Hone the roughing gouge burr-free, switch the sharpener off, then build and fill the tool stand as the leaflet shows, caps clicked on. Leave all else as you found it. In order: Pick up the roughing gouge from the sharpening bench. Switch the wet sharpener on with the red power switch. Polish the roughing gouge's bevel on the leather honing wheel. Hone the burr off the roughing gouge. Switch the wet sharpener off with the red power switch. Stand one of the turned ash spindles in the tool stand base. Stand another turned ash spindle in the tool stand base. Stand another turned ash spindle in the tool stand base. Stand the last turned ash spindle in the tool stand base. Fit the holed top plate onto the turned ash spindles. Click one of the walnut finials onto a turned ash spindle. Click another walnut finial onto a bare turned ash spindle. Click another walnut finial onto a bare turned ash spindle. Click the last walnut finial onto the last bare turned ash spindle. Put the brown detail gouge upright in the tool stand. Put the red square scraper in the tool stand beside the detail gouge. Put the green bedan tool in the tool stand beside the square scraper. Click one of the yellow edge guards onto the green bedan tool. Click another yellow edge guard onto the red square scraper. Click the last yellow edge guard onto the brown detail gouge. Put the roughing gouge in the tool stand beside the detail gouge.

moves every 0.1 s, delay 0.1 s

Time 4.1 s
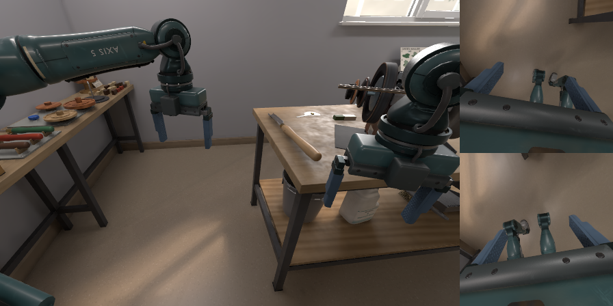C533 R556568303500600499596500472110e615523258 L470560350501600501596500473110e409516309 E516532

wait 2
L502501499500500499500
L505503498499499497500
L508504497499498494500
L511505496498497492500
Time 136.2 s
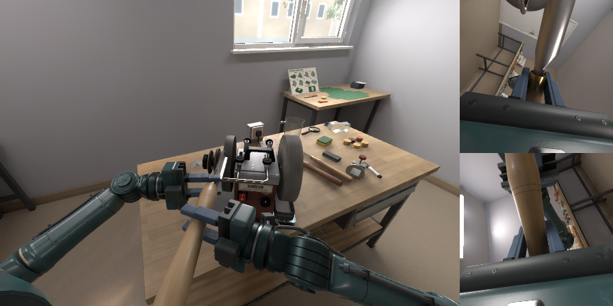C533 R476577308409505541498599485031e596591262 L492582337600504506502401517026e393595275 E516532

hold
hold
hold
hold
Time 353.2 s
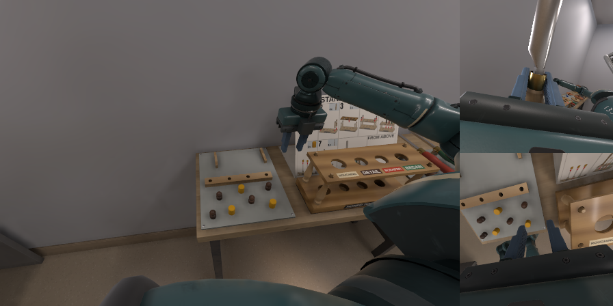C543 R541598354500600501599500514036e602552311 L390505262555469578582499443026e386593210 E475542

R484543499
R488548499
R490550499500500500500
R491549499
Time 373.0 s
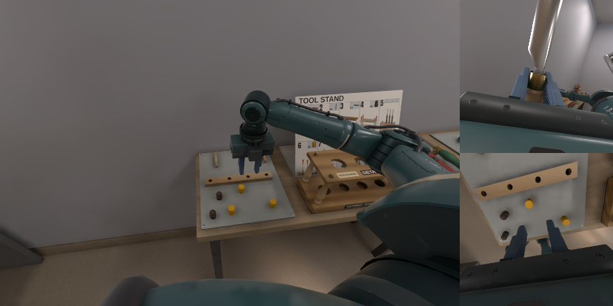C543 R509615345500600500599500515036e576571322 L390505262555469578582499443026e386593210 E475542

R457530494
R459528494e465513504
R475517496
hold
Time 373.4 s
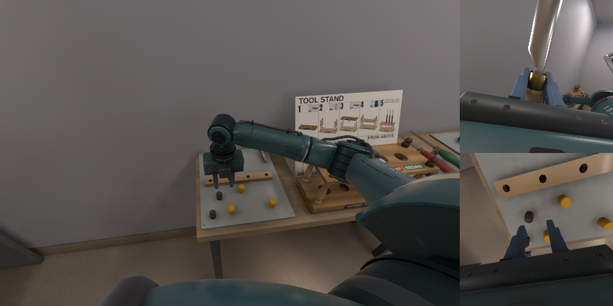C543 R491627343500600500599500515036e562576323 L390505262554469578582499443026e386592210 E475542

hold
hold
R500500500
hold
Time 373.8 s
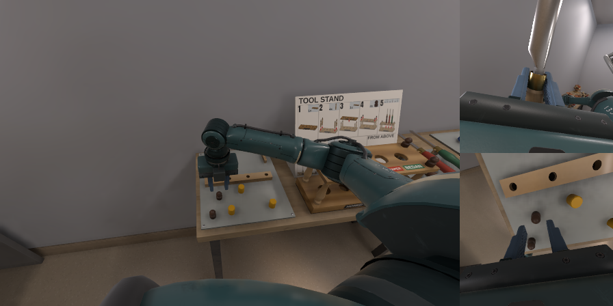C543 R490628343500600500599500515036e562576323 L390505262555469578582499442026e386592210 E475542

R500508500
R501522501
R501529501
R500528501
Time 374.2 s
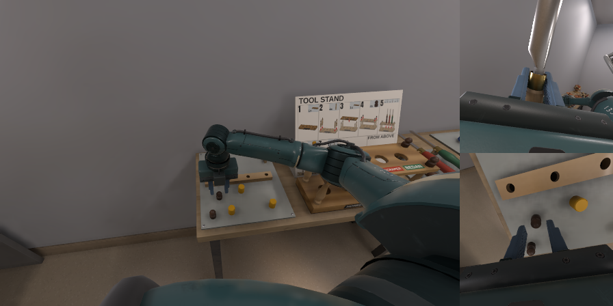C543 R490635343500600500599500515036e562579322 L390505262555469578582499442026e386592210 E475542

R500520500
hold
R500501500
R500500500500500500464
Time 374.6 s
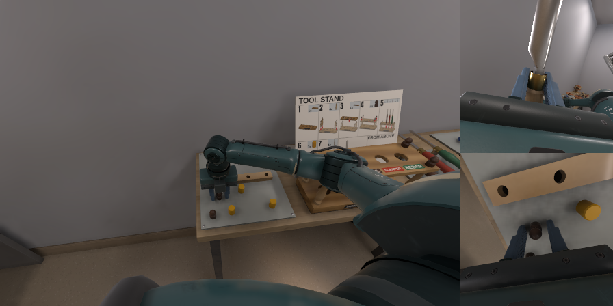C543 R490641343500600500599500515036e562581321 L390505262555469578582499442026e386592210 E475542

hold
hold
hold
hold
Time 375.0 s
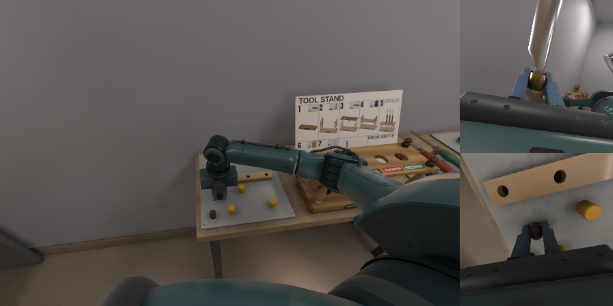C543 R490641343500600500599500515020e562581321 L390505262555469578582499442026e386592210 E475542

hold
R500496500
R501478500
R504460501
R512456502
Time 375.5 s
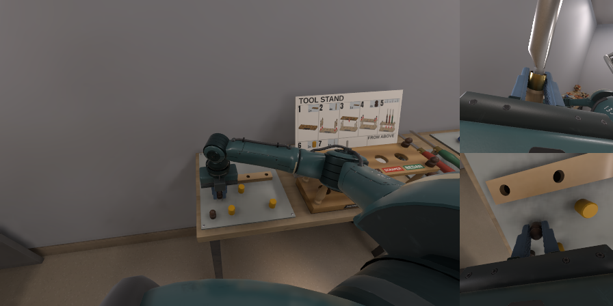C543 R490634343500600500599500515020e563578322 L390505262555469578582499442026e386592210 E475542

R523462503
R533467505
R539470506e534480497
R541471506500500500500
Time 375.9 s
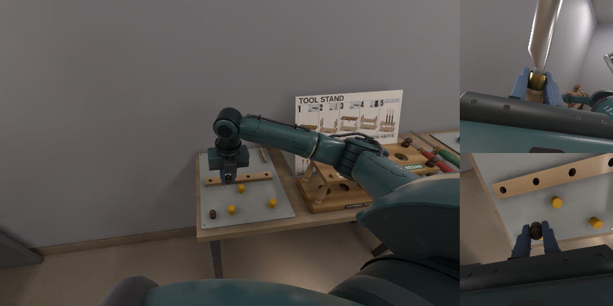C543 R502618345500600500599500515020e575570322 L390505262555469578582499442026e386592210 E475542

R541471507
R541472507
R540472506
R540472506
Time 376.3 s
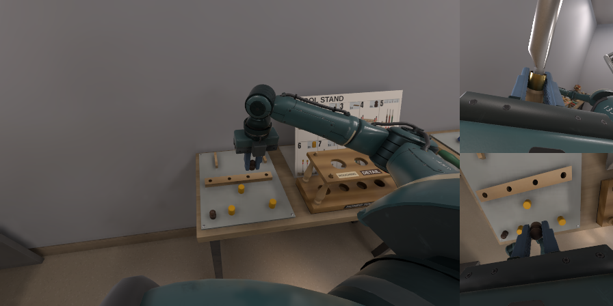C543 R520605348500600500599500515020e590562318 L390505262555469578582499442026e386593210 E475542

R541472507
R541474507
R540478508
R539488509
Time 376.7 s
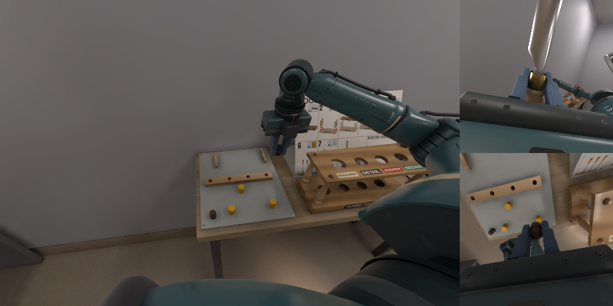C543 R538593351500600500599500515020e601554311 L390505262555469578582499442026e386593210 E475542

R537497509
R536504510
R536508511
R535509511
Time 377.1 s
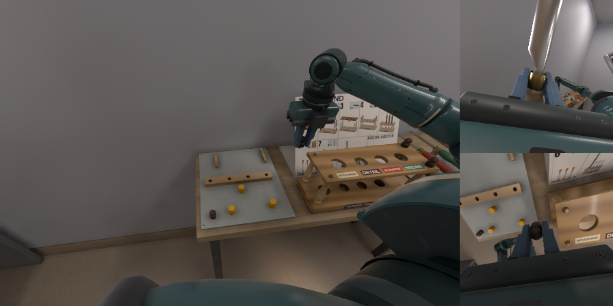C543 R554592355500600500599500515020e609549304 L390505262555469578582499442026e386593210 E475542

R533509510
R520505506
hold
R500500500
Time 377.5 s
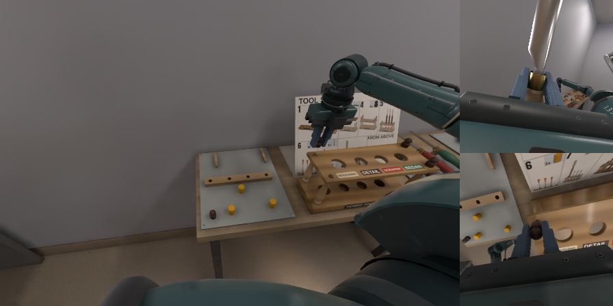C543 R565595359500600500599500515020e612547300 L390505262555469578582499442026e386593210 E475542

R500500500
R500501499
R501506496
R502511493
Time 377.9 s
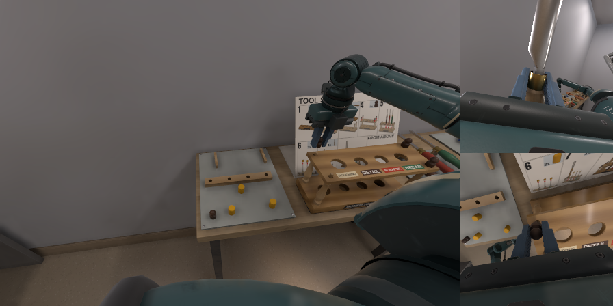C543 R565595358500600500599500515020e612547299 L390505262555469578582499442026e386593210 E475542

R502513494
R501512498
R500512500
R500511500
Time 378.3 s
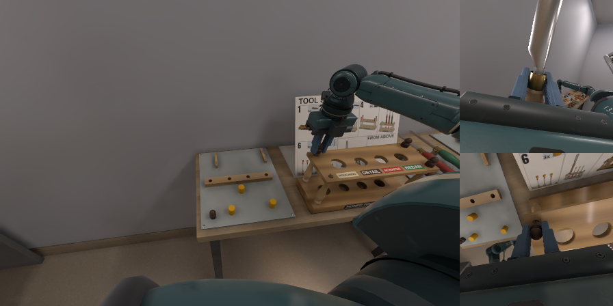C543 R566601357500600500599500515020e613547298 L390505262555469578582499442026e386593210 E475542

R500509500
R500508500
hold
R501508499
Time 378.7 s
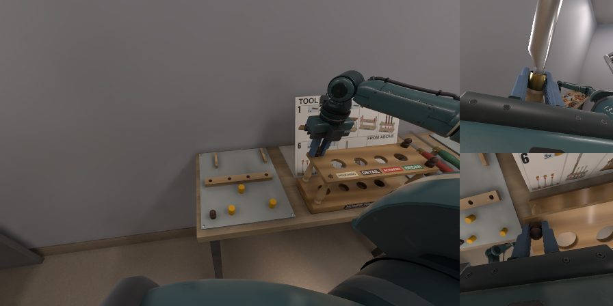C542 R566603357500600501599500515020e613547299 L390506262555469578582499442026e387593210 E475542

hold
hold
R500504499
R500501499499500500516
hold
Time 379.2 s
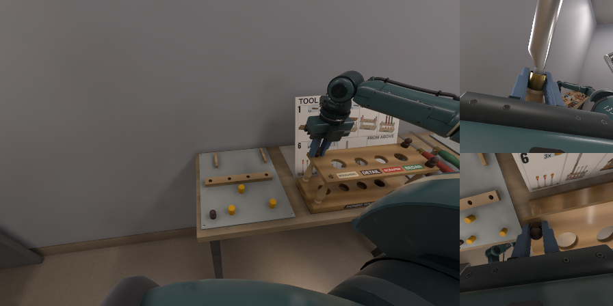C543 R566603357500600500599500515023e613547298 L390505262555469578582499442026e386593210 E475542

hold
R501499500
R501496500
R499479499
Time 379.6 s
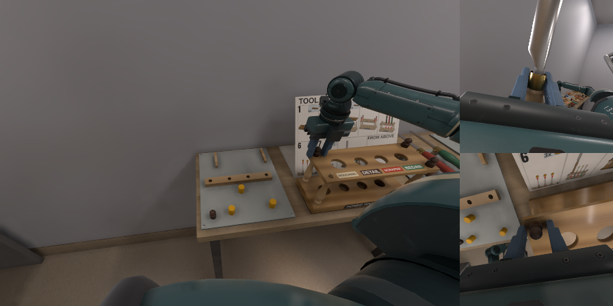C543 R566603356500600500599500515036e613547298 L390505262555469578582499442026e386593210 E475542

R496464496
R486471486
R475487475
R468497468
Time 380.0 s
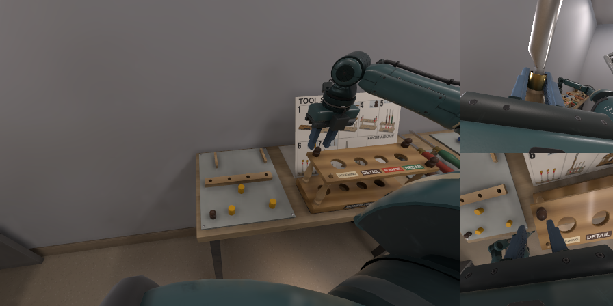C543 R560591350500600500599500515036e613546298 L390505262555469578582499442026e386593210 E475542

R465502467
R463506468
R462509472e488511515
R461514478e482516520
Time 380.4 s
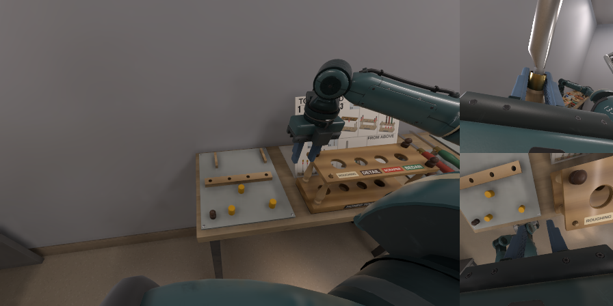C543 R543594337500600500599500514036e609549303 L390505262555469578582499442026e386593210 E475542

R460519485e477521523
R458524490
R458525493
R458526494
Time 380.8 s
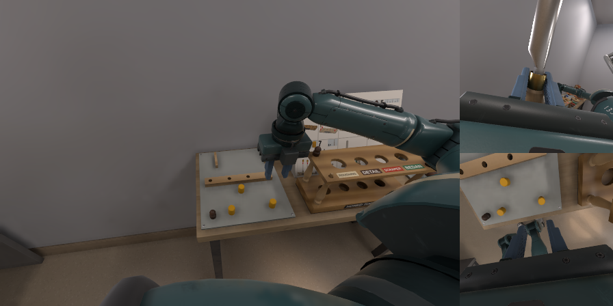C543 R525603331500600500599500514036e597560313 L390505262555469578582499442026e386593210 E475542

R458526494
R458526494
R458527494
R458527493
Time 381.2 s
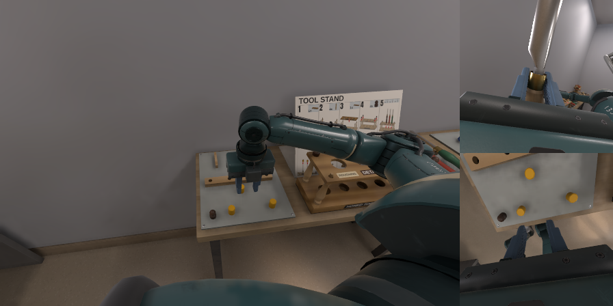C543 R506615329500600500599500514036e580571320 L390505262555469578582499443026e386592210 E475542

R458526493
R458525494
R460524494
R476515496
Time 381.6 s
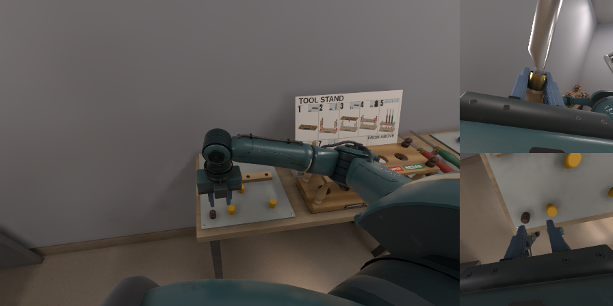C543 R488627326500600500599500514036e562579322 L390505262555469578582499443026e386592210 E475542

R493504499500499500500
hold
hold
hold
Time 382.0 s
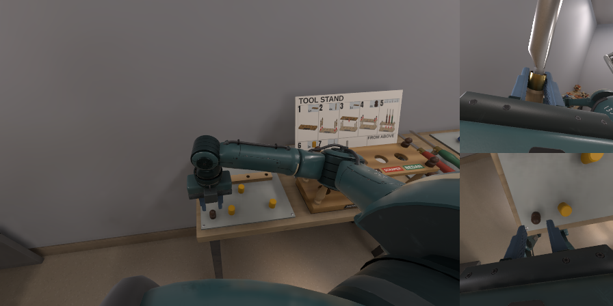C543 R486628326500600500599500515036e560580322 L390505262555469578582499442026e386593210 E475542

hold
R501515500
R500529500
R500530500e501507495
R500524500
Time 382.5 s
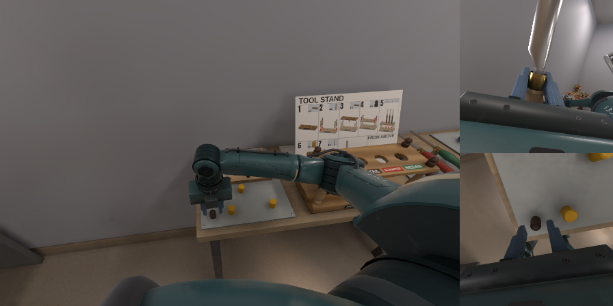C543 R486637325500600500599500515036e560583320 L390505262555469578582499442026e386593210 E475542

R501514500
hold
hold
R500500500500500500464
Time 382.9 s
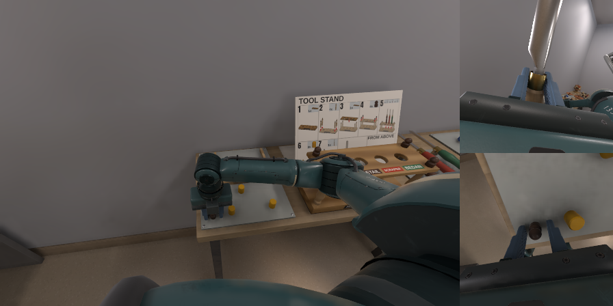C543 R486641325500600500599500515036e561584319 L390505262555469578582499442026e386593210 E475542

R500500500
hold
hold
R500496500
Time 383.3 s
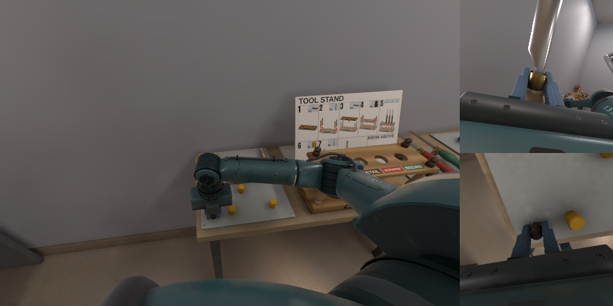C543 R486641325500600500599500515020e560584319 L390505262555469578582499442026e386593210 E475542

R501477500
R504458500
R515456501
R527462503500500500500
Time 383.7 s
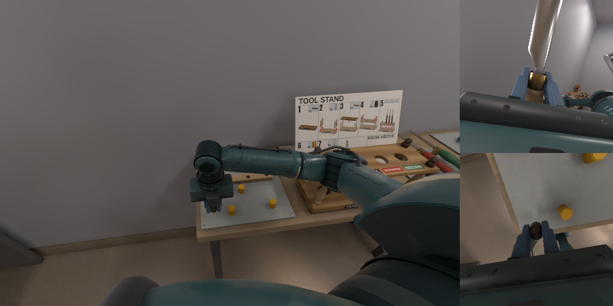C543 R489626326500600500599500515020e563579322 L390505262555469578582499442026e386593210 E475542

R537468504
R542471505
R545472505
R545473505
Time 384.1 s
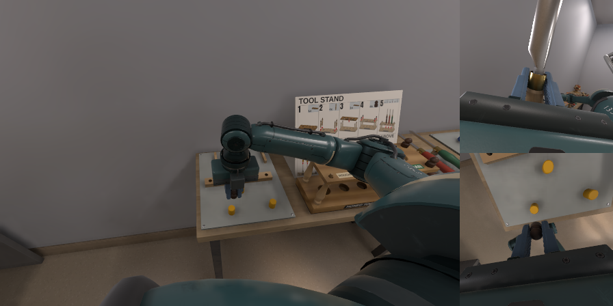C543 R507613328500600500599500515020e580571320 L390505262555469578582499442026e386593210 E475542

R545473505e542473487
R545473505
R545472505
R545473505
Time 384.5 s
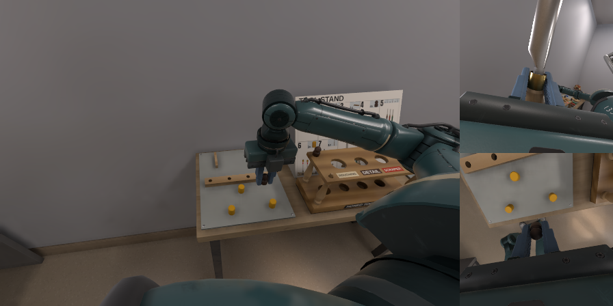C543 R527600330500600500599500515020e598558312 L390505262555469578582499442026e386593210 E475542

R544475505500500500500
R544478506
R542485506
R541494506
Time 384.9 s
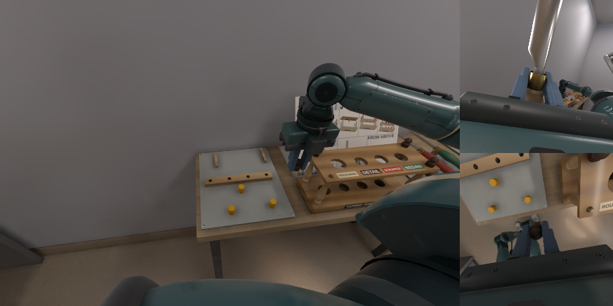C543 R546591333500600500599500515020e612546299 L390505262555469578582499442026e386593210 E475542

R540503507
R539508507
R538509507
R535509507
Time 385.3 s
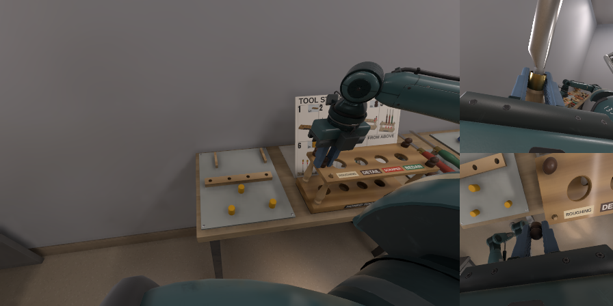C543 R563593336500600500599500516020e620535286 L390505262555469578582499442026e386593210 E475542

R522506504
hold
R501500500
hold
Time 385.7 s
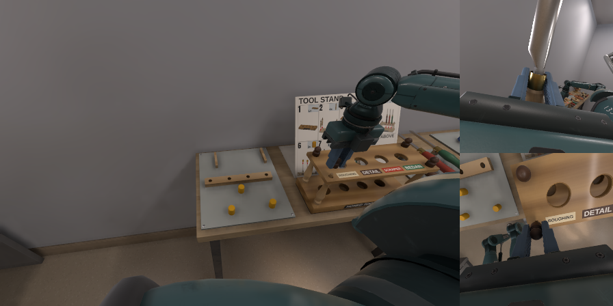C543 R569594337500600500599500516020e621532283 L390505262555469578582499442026e386593210 E475542

R500501499
R500506495
R501512491
R501514493
R500513498
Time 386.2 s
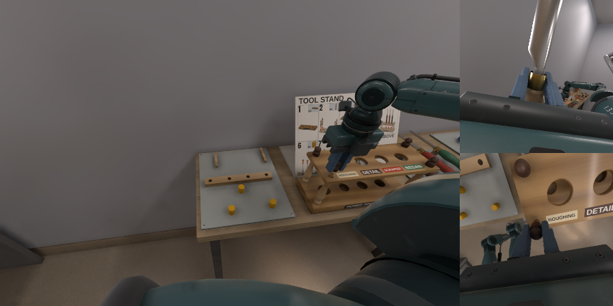C543 R569598334500600500599500516020e621531281 L390505262555469578582499442026e386593210 E475542

R500512500
R500511500
R500510500
R500509499
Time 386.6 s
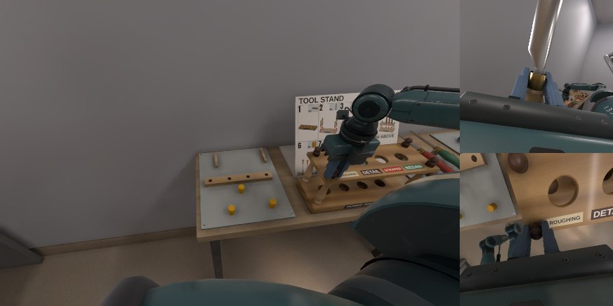C542 R569603334500600500599500516020e621531282 L390505262555469578582499442026e386593210 E475542

R501509499
hold
R501508499
hold
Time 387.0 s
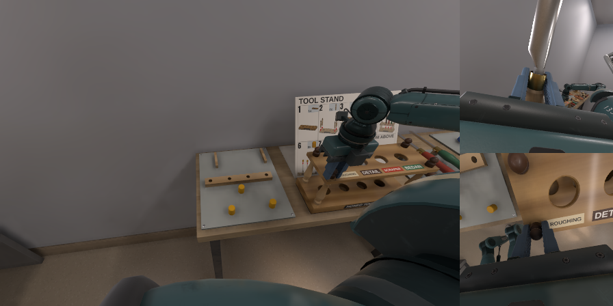C542 R569603335500600501599500515020e621531282 L390506262555469578582499442026e387593210 E475542

R501507499
R501504499
R501501499499500500516
hold
R500500499
hold
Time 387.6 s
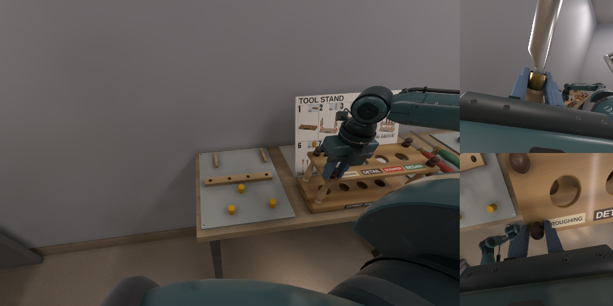C542 R569603334500600500599500516036e621531282 L390505262555469578582499442026e386593210 E475542

R501498500500500500510
R501484497e502499494
R501470495
R501464494
